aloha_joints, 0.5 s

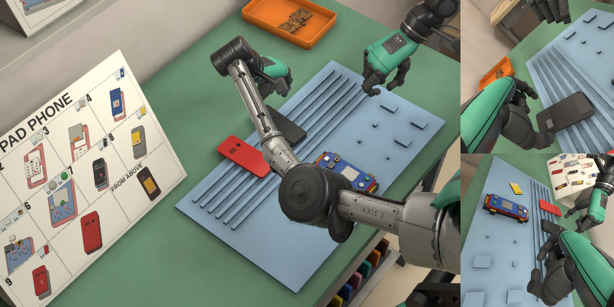R joints 108 71 -121 121 99 -37 -23, 405 -167 89, 0 0 -100, 43 90 0, 6, tips 17 32 106, 18 62 108, 6 43 74, -10 40 66, -21 39 59. L joints 66 8 -49 51 79 -80 -63, 572 -10 75, -1 0 -100, 3 100 0, 44, tips 15 -6 124, 15 -88 126, 6 -43 74, -10 -40 66, -21 -39 59. Torso joints 299. Base. Camera -29 835 1180, 41 -48 -78, -77 -64 -1
[1.154, 0.142, -0.859, 0.895, 1.378, -1.391, -1.094, 0.46, 0.015, -0.006, 0.124, 0.015, -0.088, 0.126, 0.006, -0.043, 0.074, -0.010, -0.040, 0.066, -0.021, -0.039, 0.059, 1.881, 1.238, -2.104, 2.119, 1.731, -0.651, -0.407, 0.06, 0.017, 0.032, 0.106, 0.018, 0.062, 0.108, 0.006, 0.043, 0.074, -0.010, 0.040, 0.066, -0.021, 0.039, 0.059, 0.299, 0.000, 0.000, 0.000]

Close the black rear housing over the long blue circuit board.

[1.174, 0.081, -0.862, 0.739, 1.385, -1.384, -1.239, 0.47, 0.015, -0.005, 0.125, 0.015, -0.088, 0.126, 0.006, -0.043, 0.074, -0.010, -0.040, 0.066, -0.021, -0.039, 0.059, 1.881, 1.239, -2.103, 2.119, 1.733, -0.651, -0.409, 0.06, 0.017, 0.032, 0.106, 0.018, 0.063, 0.108, 0.006, 0.043, 0.074, -0.010, 0.040, 0.066, -0.021, 0.039, 0.059, 0.299, 0.000, 0.000, 0.000]
